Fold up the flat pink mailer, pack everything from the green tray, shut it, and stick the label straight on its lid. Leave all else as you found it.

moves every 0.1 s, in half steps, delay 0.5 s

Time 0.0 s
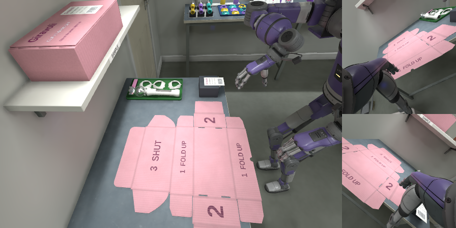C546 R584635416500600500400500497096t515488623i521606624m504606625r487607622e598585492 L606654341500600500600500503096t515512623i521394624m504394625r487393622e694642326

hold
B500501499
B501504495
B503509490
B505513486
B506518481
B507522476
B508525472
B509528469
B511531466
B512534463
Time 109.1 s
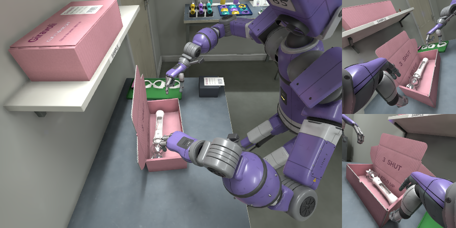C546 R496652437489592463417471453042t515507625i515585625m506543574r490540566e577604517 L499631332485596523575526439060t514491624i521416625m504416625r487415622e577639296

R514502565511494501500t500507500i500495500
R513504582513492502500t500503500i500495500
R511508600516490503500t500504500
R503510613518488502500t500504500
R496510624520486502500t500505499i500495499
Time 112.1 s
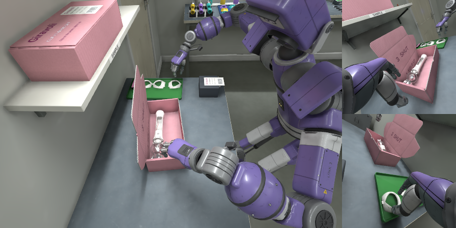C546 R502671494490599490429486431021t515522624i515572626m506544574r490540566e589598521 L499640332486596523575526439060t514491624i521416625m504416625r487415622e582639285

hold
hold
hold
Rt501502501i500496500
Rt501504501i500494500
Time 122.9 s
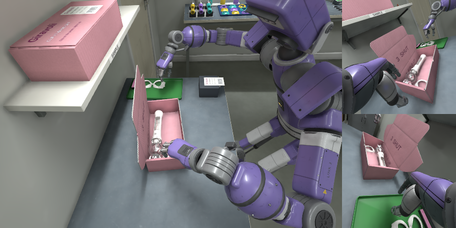C546 R481658476493600494432490428025t515519625i515575625m506543574r490541566e571621513 L499640332486596523575526439060t514491624i521416625m504416625r487415622e582639285

R501498497500500500500
hold
hold
R495512504500488500500t500501500i500499500
R492526507500476500500t500502500i500497500
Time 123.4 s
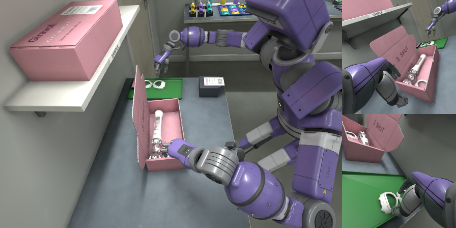C546 R475665497489599491423486438025t515519625i515575625m506543574r490541566e570623512 L499640332486596523575526439060t514491624i521416625m504416625r487415622e582639285

R489534506500468500500t500505499i500496499
R492536507500468500500t500502500i500498500
R495540504500476500500t500504499i500497499
R496544501502486499500t500499500i500500501
R498546501
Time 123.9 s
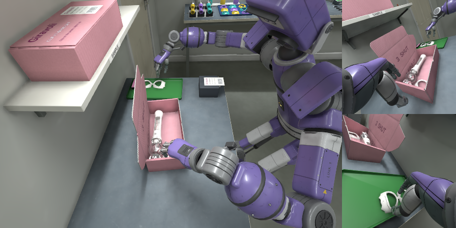C546 R475667497490599490428486432024t515520625i515574625m506543574r490541566e567625510 L499640332486596523575526439060t514491624i521416625m504416625r487415622e582639285

R499540503
R501526502t499497501
Rt498495501
Rt498493501
Rt497492501
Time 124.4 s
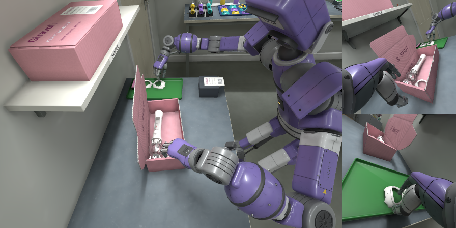C546 R474678498492599489442486420018t516524624i515572626m506543574r490541566e558629503 L499640332486596523575526439060t514491624i521416625m504416625r487415622e582639285

Rt498498501i500495499
Rt498501501i500493500
Rt498502501
Rt498503500i500495500
Rt498503500i500493500
Rt498503500i500493500
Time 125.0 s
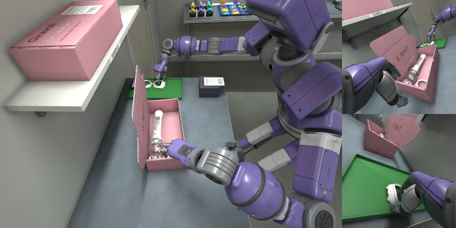C546 R473681498492599489442487420016t517526624i515571626m506543574r490541566e557630502 L499640332486596523575526439060t514491624i521416625m504416625r487415622e582639285

Rt499503500i501494500
R500500500t500504500i501493499
Rt500504500i501493500
Rt500501499i500497499
Rt501505498i501495498m500500499r500500499
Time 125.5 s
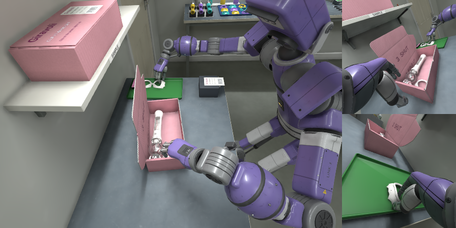C546 R474681498492599489442487420005t515532624i515561626m506543574r490541566e558630502 L499640332486596523575526439060t514491624i521416625m504416625r487415622e582639285

Rt501509497i501492496m500500497r500500497
R500498500i501494497
R500484500t500504499i500498499m500500497r500500497
R501464502t500502499m500500497r500500497
R505438502i500499500m500500497
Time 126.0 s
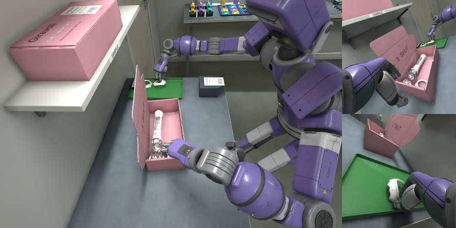C546 R474681498492599489442487420000t515534624i516554625m506543574r490541566e558630502 L499640332486596523575526439060t514491624i521416625m504416625r487415622e582639285

R508426504m500500497r500501497e515468525
R508448504t500502500
R503480503m500501498
hold
Rt500503499
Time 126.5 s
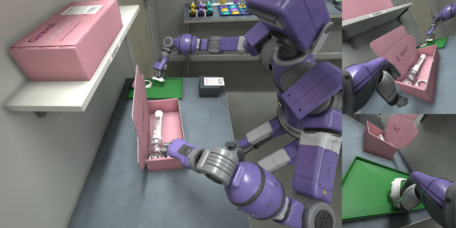C546 R474674499492599489442487420000t516537623i516553624m506543569r490541561e559628504 L499640332486596523575526439060t514491624i521416625m504416625r487415622e582639285

R503492497500496500500i500498499
R526454483509480497500
R547416463519462494500
R550416430521460493500t500503499i500497499
R541440397516466492500t500504499i500496499
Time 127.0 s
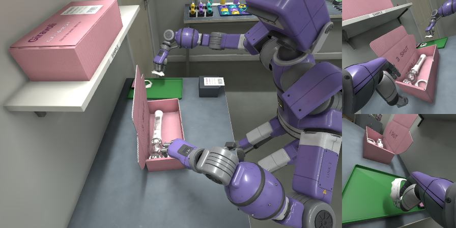C546 R475667499492599489442487420000t515537624i516554625m506544567r490542559e560624507 L499640332486596523575526439060t514491624i521416625m504416625r487415622e582639285

R527470375511478494500t501505499i501495499m500500498r500501499
R514488366507486496500t501507498i501494498r500501498e477508482
R509498364505490496500i501493498m500500497
R509500364503490497500t500506498i501494498r500501498
R510502361504490499500t500505498i501496498
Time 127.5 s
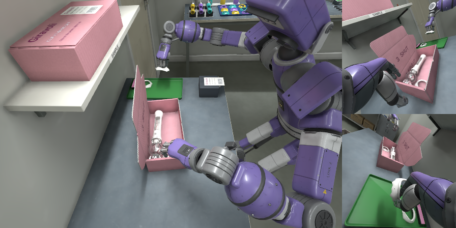C546 R484652486498600501464500407000t515537623i516553625m506544567r490542559e562619509 L499640332486596523575526439060t514491624i521416625m504416625r487415622e582639285

R508502362504490499500t500502499i500499499
R507500367504490499500m500500502r500499501
R508500362503490497500r500499502
R509500364504490499500m500500502
R509500364504490499500t500502500m500500502e443504420
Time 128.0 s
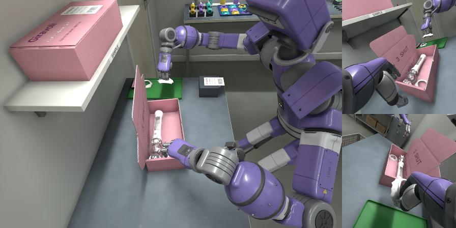C546 R487651451500600507474507404000t516538623i517552625m507545564r490543557e553623502 L499640332486596523575526439060t514491624i521416625m504416625r487415622e582639285

R509500364504492499500r500499501e445498413
R509502366504492499500
R509516377502492499500t500504499i500496499
R505536397502492499500t501505499i501495499m500500499r500501499
R503558429t501506498i501494498m500500498r500501498
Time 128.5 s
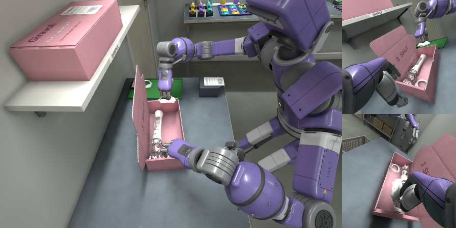C546 R489651416501599511483511402000t515537623i516554625m507544566r490542558e537627483 L499640332486596523575526439060t514491624i521416625m504416625r487415622e582639285

R500574464t501507498i501493498m500500497
R499584485i501492497r500501498
R499580492t500504499i500496499
R500566494t500502499i500499499r499500500
R499554498m500500501r500499502
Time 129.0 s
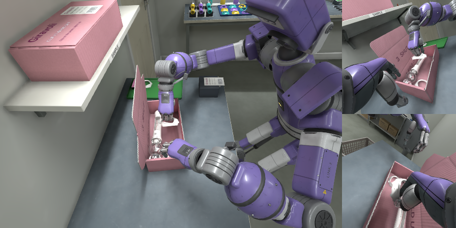C546 R491657387502599514490514402000t516538624i517553625m507544566r490542558e529629461 L499640332486596523575526439060t514491624i521416625m504416625r487415622e582639285

R500542500t500504499i500497499m500500502
R500538500
R500524500
hold
hold
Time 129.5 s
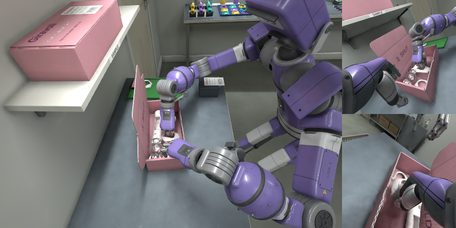C546 R490676384502599514490514402000t515538624i516554625m507544564r489543557e533637459 L499640332486596523575526439060t514491624i521416625m504416625r487415622e582639285

hold
Rt500502500i500498500
Rt500500499i500499500
Rt500499500i500501500
Rt500498500i500502500
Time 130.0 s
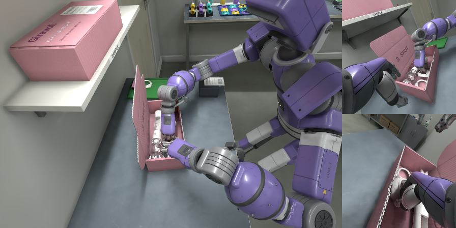C546 R490681384501599514490514402000t515538624i516554625m507544566r490542558e534640459 L499640332486596523575526439060t514491624i521416625m504416625r487415622e582639285

Rt500498500i500503499
Rt500497500i499503500
Rt500491500i499510500m500500502r500499503
Rt500487500i499514500r500499505
Rt500490500m500498505r500499505
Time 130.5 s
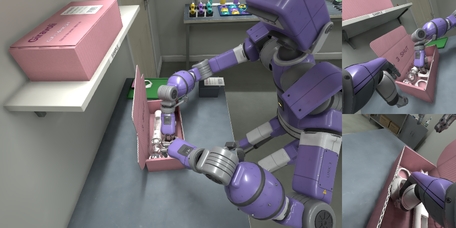C546 R490681384501599514490514402000t515537624i516555626m507545566r490542558e534640459 L499640332486596523575526439060t514491624i521416625m504416625r487415622e582639285

Rr500499504
Rm500500505r500499503
Ri500501500m500500502
R500486500t500499501m500500502
R500462500m499500502
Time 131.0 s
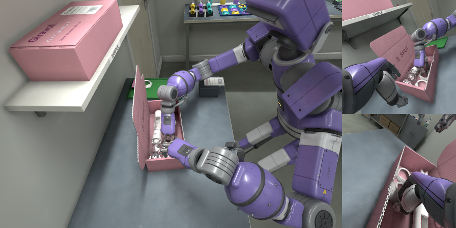C546 R490681384501599514490514402016t515525624i515568625m507544568r490541563e534640459 L499640332486596523575526439060t514491624i521416625m504416625r487415622e582639285

R500438500
R499426503e480462505
R498410507t500499500i499501501
R499398511
R498416539500508500500i500501500
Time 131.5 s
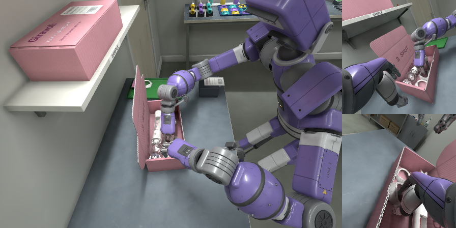C546 R490678384501599514489514402019t515523624i515571625m507543573r490540566e533638460 L499640332486596523575526439060t514491624i521416625m504416625r487415622e582639285

R495454584497522503500
R491486621493532504500
R493498633491534505500
R492498632491536505500 L500500500
R493496627491536505500
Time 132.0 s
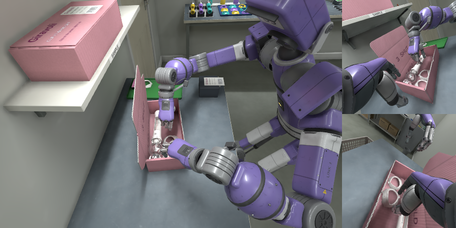C546 R490656388501599514488514402021t515522625i515573626m506543574r490540566e529628462 L499640332486596523575526439060t514491624i521416625m504416625r487415622e582639285

R491496628491534505500
R492496632491534505500e579478589
R491498630493536504500e578470579
R489498630493536504500
R481504623493534504500
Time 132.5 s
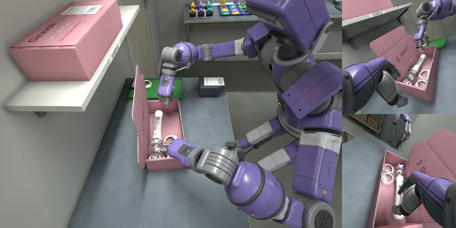C546 R488653420499600506458505410021t515522625i515572625m506543574r490540566e544630490 L499640332486596523575526439060t514491624i521416625m504416625r487415622e582639285

R463510620494532506500
R446520614494528506500
R430528606495526504500
R425532595495524504500
R422536592495522504500
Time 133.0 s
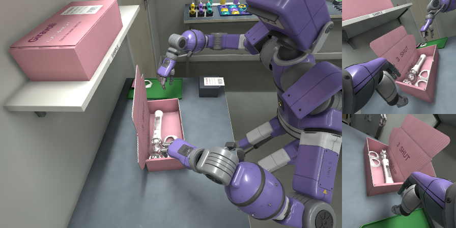C546 R485653454495600499431496427021t515522625i515572625m506543574r490540566e564623509 L499640332486596523575526439060t514491624i521416625m504416625r487415622e582639285

R418536595496522506500
R418534594498522505500
R438528572499518503500
R467514532499510503500
hold
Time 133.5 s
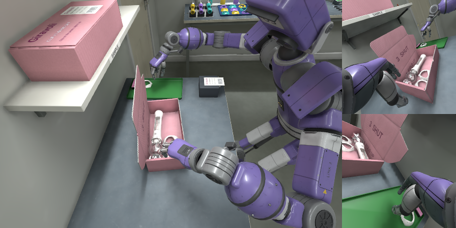C546 R468659482491599495417489446021t515522625i515572625m506543574r490540566e563625508 L499640332486596523575526439060t514491624i521416625m504416625r487415622e582639285

R499498496
hold
hold
hold
R499502498
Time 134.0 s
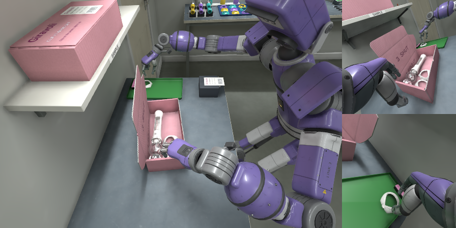C546 R455665496487599494411486457021t515522625i515572625m506543574r490540566e554626501 L499640332486596523575526439060t514491624i521416625m504416625r487415622e582639285

hold
hold
hold
R503530503
R507558508
R506564506
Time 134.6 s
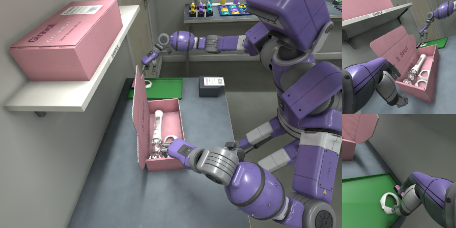C546 R455665496487599494411486457021t515522625i515572625m506543574r490540566e554627501 L499640332486596523575526439060t514491624i521416625m504416625r487415622e582639285

R502548506
R501542502
R500538500
R500524500
hold
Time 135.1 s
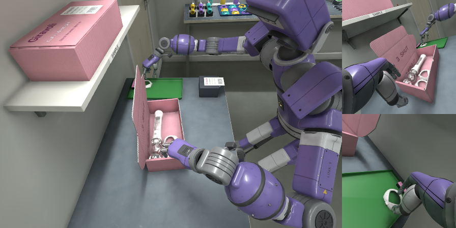C546 R456674497487599494411486457021t515522625i515572625m506543574r490540566e555630500 L499640332486596523575526439060t514491624i521416625m504416625r487415622e582639285

hold
hold
Rt500506500i499496500
hold
Ri500495500
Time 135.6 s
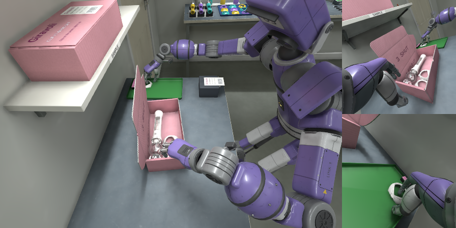C546 R456681497487599494411486457021t515522625i515572625m506543574r490540566e554632498 L499640332486596523575526439060t514491624i521416625m504416625r487415622e582639285

Rt500505500i500495500
Rt500505500i500495500
Rt500505500i500495500
Rt500505500i500495500
Rt500505500i500495500
Rt500505500i500494500
Rt500505500i500494500
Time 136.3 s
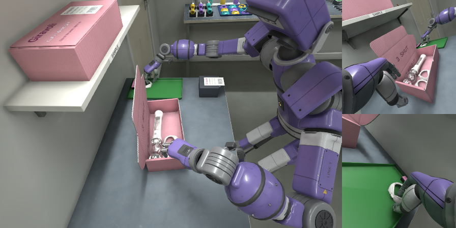C546 R456681497487599494411486457011t515529625i515566626m506543574r490540566e554632498 L499640332486596523575526439060t514491624i521416625m504416625r487415622e582639285

Rt500505500i501494500
Rt500505500i501494500
Rt501504498i501495498
Rt501508497i501492497m500500497r500501498
Rt502511495i502490495r500500497
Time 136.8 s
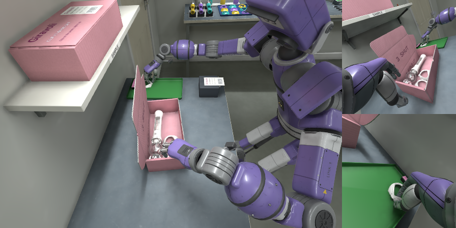C546 R456681497487599494411486457000t515536625i516559626m506543574r490540566e554633498 L499640332486596523575526439060t514491624i521416625m504416625r487415622e582639285

Rt501509497i501494497m501500497
R500490500t501505499i501496499m501500497r500500497
R500474500t500504499i500497499m500500497r500500497e502484512
R503450501m500500497
R506428504t501504499m500500497r500501498
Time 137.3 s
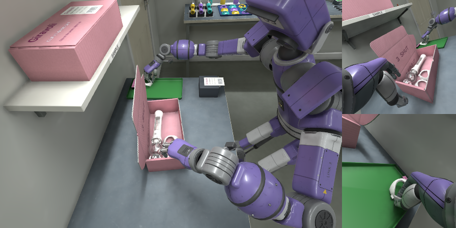C546 R456681497487599494411486457000t515539624i516554625m506543572r490541564e554633498 L499640332486596523575526439060t514491624i521416625m504416625r487415622e582639285

R508434506
R506462504
hold
hold
R542472492505476496500
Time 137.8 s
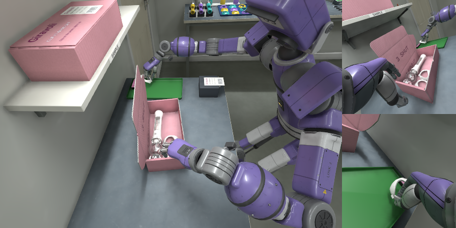C546 R457672497487599494411486457000t515540624i516555625m506544568r490540560e556629502 L499640332486596523575526439060t514491624i521416625m504416625r487415622e582639285

R586444486512452492500
R609428480516440490500t501505498
R605436466513440489500t501506498i501495499m500501499
R585450433511446490500t501507497i501494498m500501498r500501498
R559468402509454490500t501508497i501492497
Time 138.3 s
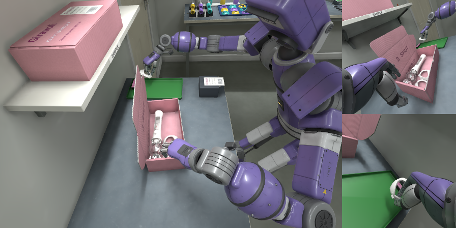C546 R460666497489599494413487452000t515539624i516555625m507544567r490541559e558626504 L499640332486596523575526439060t514491624i521416625m504416625r487415622e582639285

R535484378508464491500t501509497i501492497m500500498r500501498e477504487
R518494371506474494500t502510497i502491497m500500498r500501498e459514474
R509500366504478494500t502509498i501493498e450520464
R509502364504478494500t502507498i501494498
R509500370503478497500t501503499i500497499
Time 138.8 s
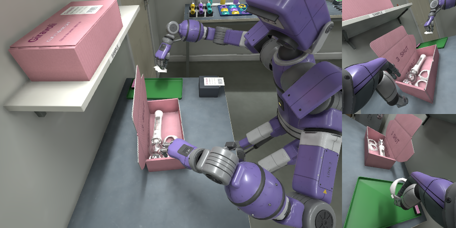C546 R483651484496600503445501416000t515540624i516554625m507545565r490542558e566619512 L499640332486596523575526439060t514491624i521416625m504416625r487415622e582639285

R507500367503478497500m500500501r500499501
R507500371505480496500m500500502r500499502
R507500371505480496500r500499503
R508500368503478497500m500500502
R507504373503478497500
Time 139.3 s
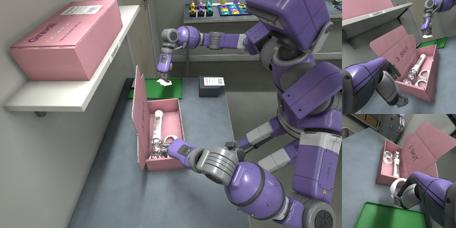C546 R487651450500600508465508407000t515540624i516554625m507545564r490543556e553624502 L499640332486596523575526439060t514491624i521416625m504416625r487415622e582639285

R507522390503482497500
R506544411504488499500
R503564442502492499500
R500574470t501505499e507526485
R498578488
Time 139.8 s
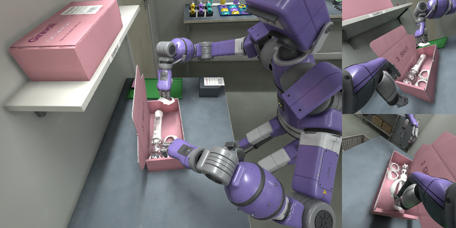C546 R488651416501599512484512402000t515539624i516554625m507545566r490542559e537628482 L499640332486596523575526439060t514491624i521416625m504416625r487415622e582639285

R499576492
R501564496
R499548498
R500540500
R500536500
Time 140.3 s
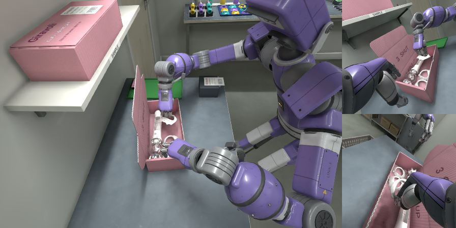C546 R489667402502599515490515402000t515540624i516555625m507545566r490542559e535634472 L499640332486596523575526439060t514491624i521416625m504416625r487415622e582639285

R500524500t501505498i501494498
R500510500t501504499i501495499
hold
hold
Ri500496498
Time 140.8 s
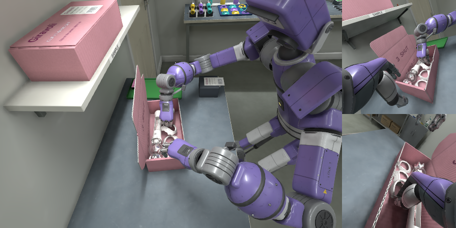C546 R489680402501599514490514402000t515540624i516555625m507545566r490542559e538639471 L499640332486596523575526439060t514491624i521416625m504416625r487415622e582639285

hold
hold
R501498502
hold
hold
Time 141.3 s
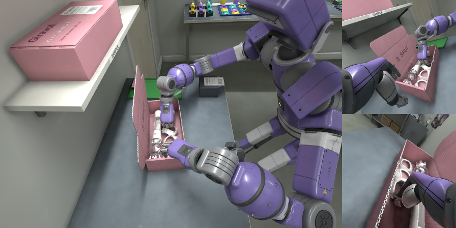C546 R489681402501599514490514402000t515540624i517555626m507545566r490542559e538640471 L499640332486596523575526439060t514491624i521416625m504416625r487415622e582639285

hold
Rt500502499i500498499
Rt500499500i500499500
Ri500501500
Rt500498500i500502500
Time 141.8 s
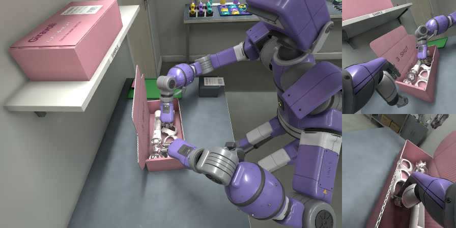C546 R489681402501599514490514402000t516540624i516555625m507545566r490542559e538640471 L499640332486596523575526439060t514491624i521416625m504416625r487415622e582639285

Rt501498500i500503500
Rt500497500i499503500
Rt500491500i499508500m500500502r500499503
Rt500486500i499513500r500499505
Rt500487500r500499505
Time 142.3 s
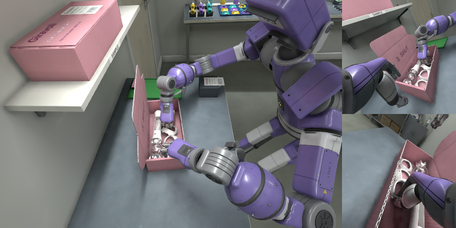C546 R489681402501599514490514402000t515539624i516556625m507545566r490542559e538640471 L499640332486596523575526439060t514491624i521416625m504416625r487415622e582639285

Rm500500502r500499504
hold
Rm500500502
Rm499500502
hold
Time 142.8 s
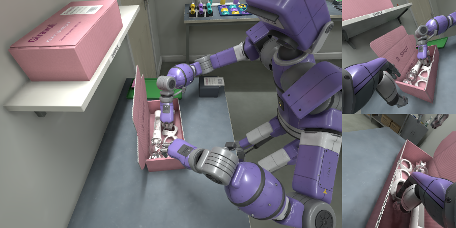C546 R489681402501599514490514402016t515526624i515568625m507545568r490541563e538640471 L499640332486596523575526439060t514491624i521416625m504416625r487415622e582639285

R500488500m500500502
R500464500m500500502
R499438503
R499422504m500500502
R500410506t500499500i500501500
R499398509m500499501
R497414522500508500500t500497500i500503500m500499501
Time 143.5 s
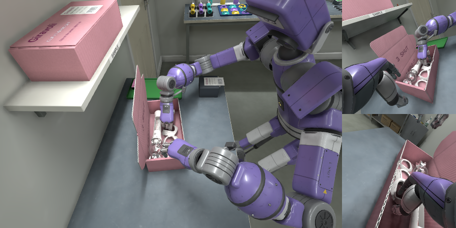C546 R489679402501599514490514402020t515522624i515571625m506544572r490540566e538638471 L499640332486596523575526439060t514491624i521416625m504416625r487415622e582639285

R497454541497520503500t500497500
R497488558495530504500t500495500i500505500
R496500563495534504500
R496498563497536503500t500496500i500504500e535498560
R496498563498534505500t500496500i500504500
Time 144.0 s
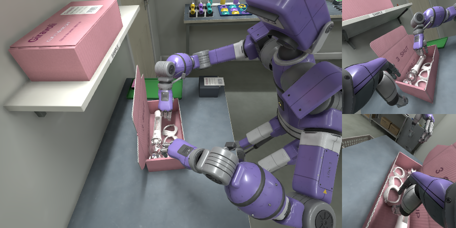C546 R489657404501599514490514402021t515522624i515572625m506544574r490540566e534629473 L499640332486596523575526439060t514491624i521416625m504416625r487415622e582639285

R497498560496534506500t500496500i500504500
R496498563496534506500t500495500i500504500
R497498560497532503500t500496500i500504500
R495498561497534503500t500495500i500505500
R495498561496534506500t500496500
